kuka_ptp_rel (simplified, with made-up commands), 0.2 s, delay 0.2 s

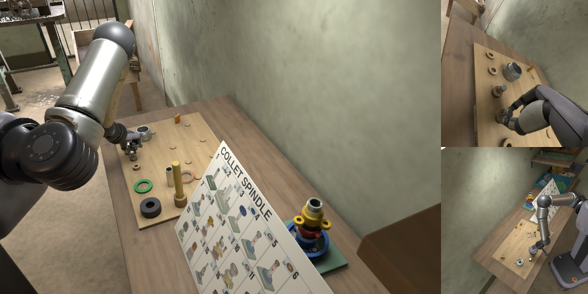R joints 117 1 26 112 53 47 -34, 472 -46 44, 0 0 -100, 95 -30 0, 4, tips 13 26 104, 13 49 106, 6 37 57, -8 34 51. Torso joints 846. Base. Camera -279 -522 730, 76 17 -62, 21 -98 -1

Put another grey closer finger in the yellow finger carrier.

PTP_REL {A1 2.71, A2 0.42, A3 0.47, A4 1.52, A5 1.91, A6 -0.49, A7 -1.38}
GRIP(0.0)
SET_thumb({thumb_x -1.0, thumb_y -2.0, thumb_z 1.0})
SET_index({index_x -1.0, index_y 2.0, index_z 1.0})
SET_middle({middle_x 0.0, middle_y 0.1, middle_z -1.2})
